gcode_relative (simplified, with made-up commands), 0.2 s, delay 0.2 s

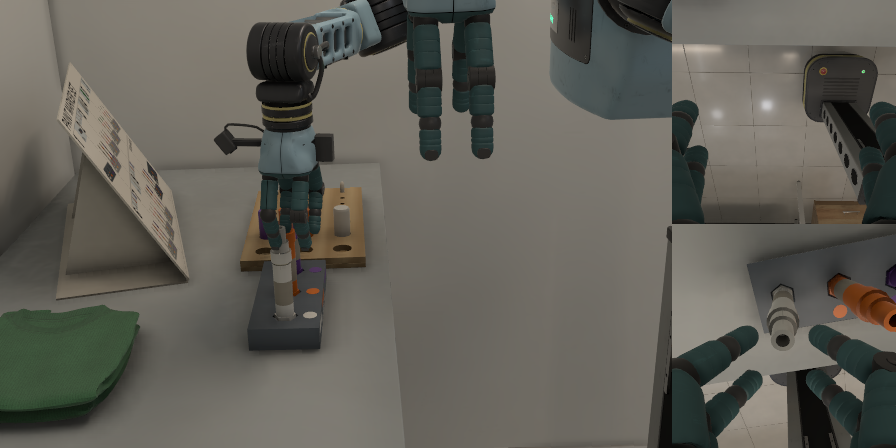R 445 23 150, 0 0 -100, -18 -98 0, 33, tips 18 -25 131, 19 25 131, -19 25 131, -19 -24 131. L 292 361 377, 0 0 -100, 0 -100 0, 112, tips 19 66 131, 19 -66 131, -19 -66 131, -19 66 131. Base. Camera 362 1048 560, 3 -93 -37, -100 -2 -4

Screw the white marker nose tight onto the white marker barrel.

T1 G91 G1 X5.5 Y-5.4 Z0.4 A0.1 B0.2 C23.2 S32.8
